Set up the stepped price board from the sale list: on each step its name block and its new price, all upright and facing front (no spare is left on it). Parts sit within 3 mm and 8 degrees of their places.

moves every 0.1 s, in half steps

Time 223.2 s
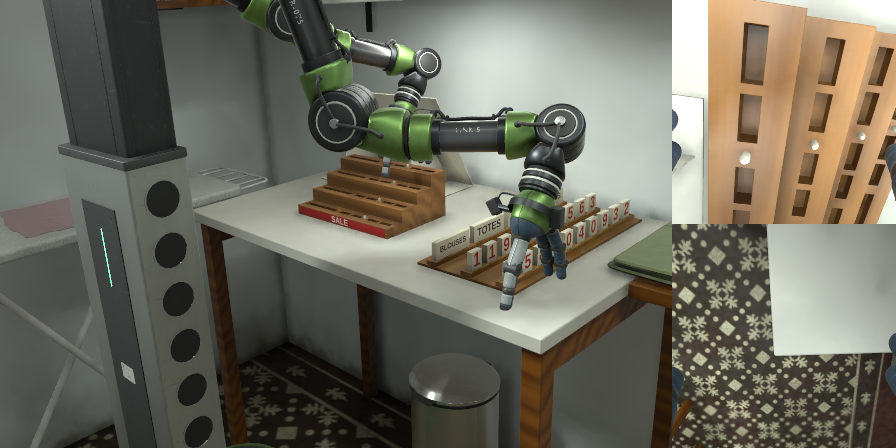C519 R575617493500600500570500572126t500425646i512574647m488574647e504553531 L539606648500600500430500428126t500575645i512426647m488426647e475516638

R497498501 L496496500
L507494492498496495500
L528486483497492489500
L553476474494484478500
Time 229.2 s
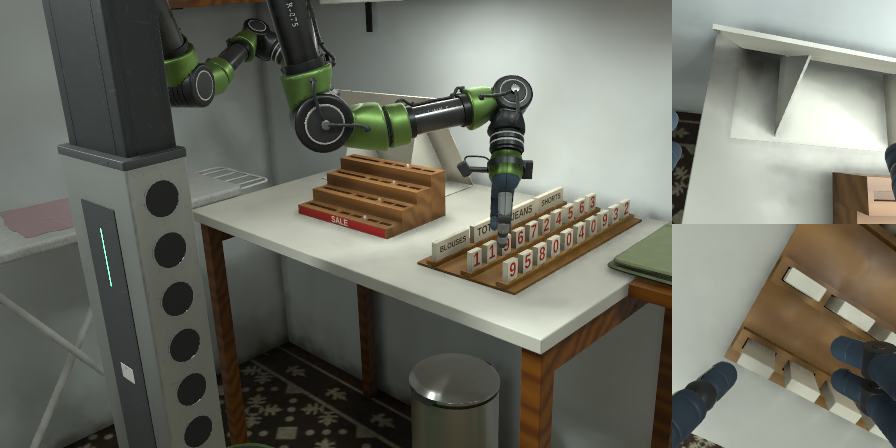C519 R574612546496600504515496599056t500463646i512536647m488536647e494556542 L485574727549582530565488425126t500575645i512426647m488426647e413551647

R490482652505450503500t500512500i500488500m500488500 L455568375516528538500
R488480651505450503500t500506500i500495500m500495500 L456568376514528537500
R486478650505448503500t500509497i500493498m500493498 L456570377513528535500
R486478650504448505500t500504500i500496500m500496500 L456568377511530534500
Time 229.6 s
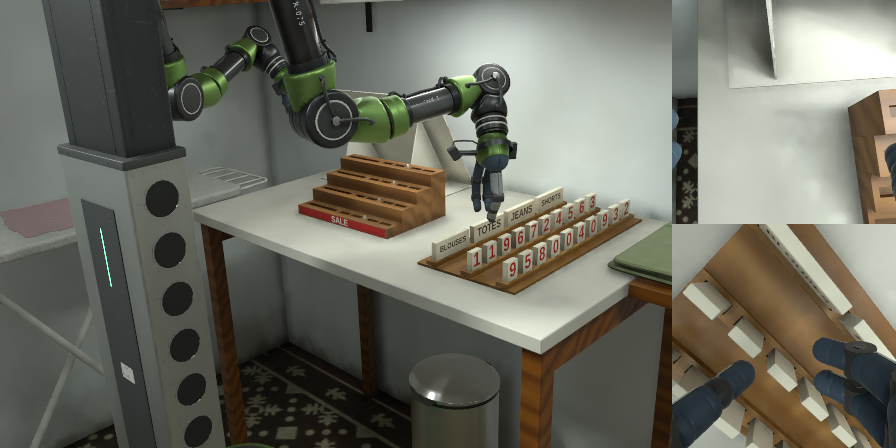C519 R572609570493600505487494599035t500474645i512526647m488526647e496555547 L478585708537588531554507416126t500575645i512426647m488426647e408556632

R484474649502448505500t500507498i500494499m500494499 L453568378510532531500
R483472651502450505500t500516494i500487496m500487496 L450568379509534530500
R480470649499450506500t500502500i500498500m500498500 L445566381507534529500
R478466648497452505500t500509497i500492498m500492498 L440566380506536526500
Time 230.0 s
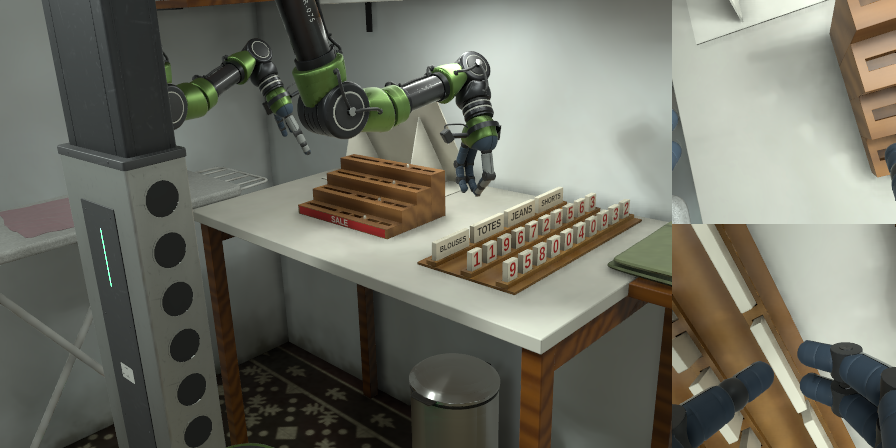C519 R569605594489599502460494591013t500486642i512516644m488516644e500553556 L470596689527591530535520409126t500575645i512426647m488426647e401557618

R476464647494452506500t500492504i500505503m500505503 L435564382504536525500
R475462646494452506500i500504502m500504502 L431562385504538525500
R474464643493452508500 L426558386503540524500
R474466639493456508500 L422556389501542523500
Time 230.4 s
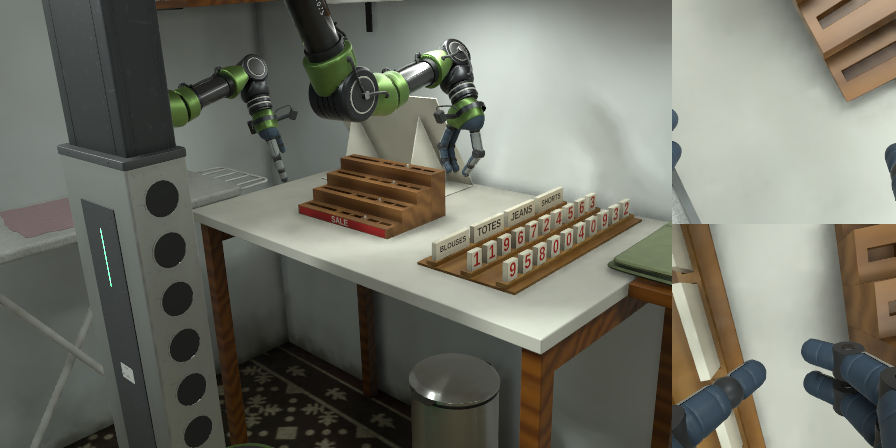C519 R566601615486599496440495580023t500480645i512520647m488520647e505548569 L461605672521594529516526405126t500575645i512426647m488426647e391556605

R477470617494464506500i500501500m500501500 L417554390499542522500
R480476590496472503500 L413552393500542521500
R488486555 L406552396498544520500
R493492526 L403550399498544520500
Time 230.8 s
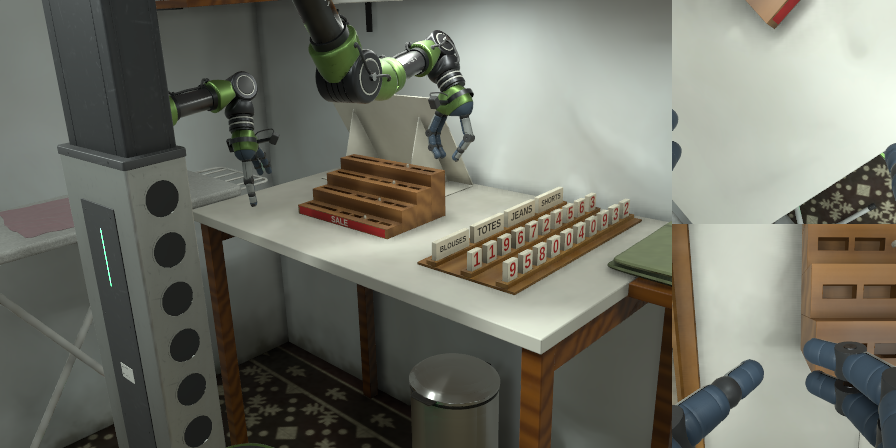C519 R563596633485598489425496566026t500478645i512521647m488521647e508542580 L448614655515596525490526404126t500575645i512426647m488426647e379553595

L401550402496544520500
L399550406494546519500
L396552411492546518500
L393554416491546516500
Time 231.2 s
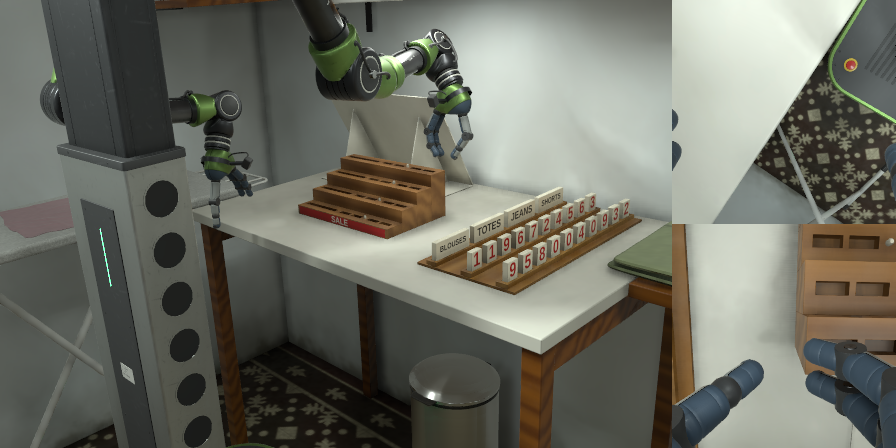C519 R562596635485598489424496565026t500478646i512521647m488521647e508542581 L431624638510598518461521410126t500575645i512426647m488426647e367547589

L393562421490546515500
L396570424489546512500
L402584433489544512500
L413598443488540509500
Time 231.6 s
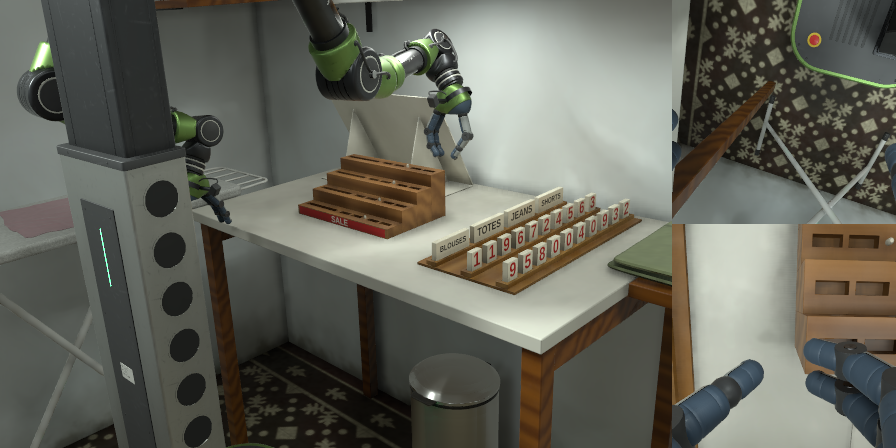C519 R562596635485598489424496565026t500478646i512521647m488521647e508542581 L414635625507599511438512422126t500575645i512426647m488426647e359542584

L428610456489532508500
L441616466489526508500
L456604476492520507500
L469584485492514507500
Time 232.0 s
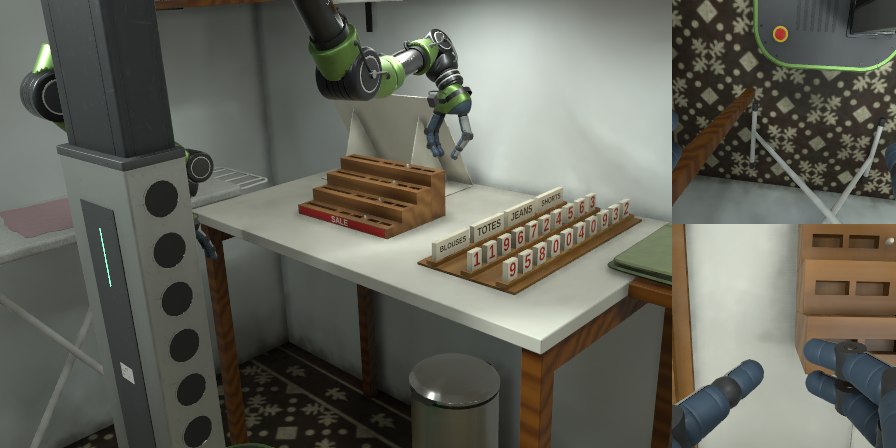C519 R562596635485598489424496565026t500478646i512521647m488521647e508542581 L404652619504600504426505433126t500575645i512426647m488426647e363544584

L480554491495508504500
hold
hold
hold
